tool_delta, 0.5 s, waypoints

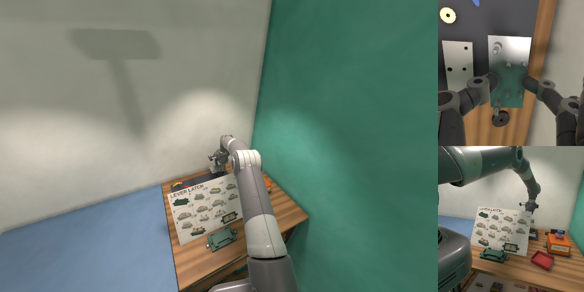R -6 757 846, -20 95 23, -44 -30 84, 31, tips 0 -29 176, 30 107 171, 0 25 178, -30 99 175. Base. Camera 909, 0 56 83, 100 0 0

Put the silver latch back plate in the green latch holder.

R536485370507496570485t500511497i500501499m500484495r500500500 B500500500
